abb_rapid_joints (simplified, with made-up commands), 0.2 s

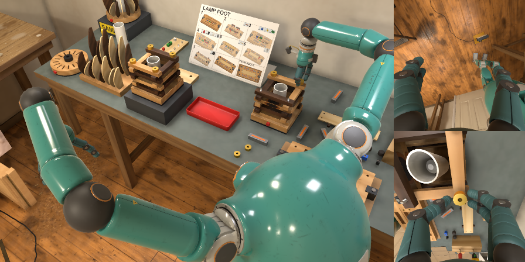R joints 123 93 -118 88 112 -81 79, 449 -483 187, -1 0 -100, 37 -93 0, 30, tips 0 -24 145, 12 23 147, -12 23 147. L joints -7 137 20 77 135 -95 94, 401 457 358, 0 -1 -100, 0 -100 1, 126, tips 0 75 145, 12 -74 147, -12 -74 147. Torso joints 472. Base. Camera -316 449 1112, 60 -34 -73, -53 -84 -5
T_ROB_R: MoveAbsJ [123.2,93.3,-117.6,87.7,112.3,-81.4,79.3], v10, fine, tool0;
T_ROB_R: g_MoveTo 29.8;
T_ROB_R: Set_thumb [0.0,-23.9,145.2];
T_ROB_R: Set_index [11.5,22.7,146.6];
T_ROB_R: Set_middle [-11.5,23.3,146.8];
T_ROB_L: MoveAbsJ [-6.6,137.1,19.9,77.4,135.1,-95.2,93.7], v10, fine, tool0;
T_ROB_L: g_MoveTo 126.1;
T_ROB_L: Set_thumb [0.0,75.1,145.4];
T_ROB_L: Set_index [11.5,-74.1,146.5];
T_ROB_L: Set_middle [-11.5,-74.1,146.5];
Set_torso [471.9];
Set_base [0.0,0.0,0.0];

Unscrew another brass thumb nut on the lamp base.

T_ROB_R: MoveAbsJ [122.9,93.2,-117.6,87.6,112.2,-81.1,107.7], v10, fine, tool0;
T_ROB_R: g_MoveTo 29.9;
T_ROB_R: Set_thumb [0.0,-23.1,145.1];
T_ROB_R: Set_middle [-11.5,23.0,146.1];
T_ROB_L: MoveAbsJ [-6.7,137.1,19.9,77.3,135.2,-95.2,93.7], v10, fine, tool0;
Set_base [-0.1,0.1,0.0];
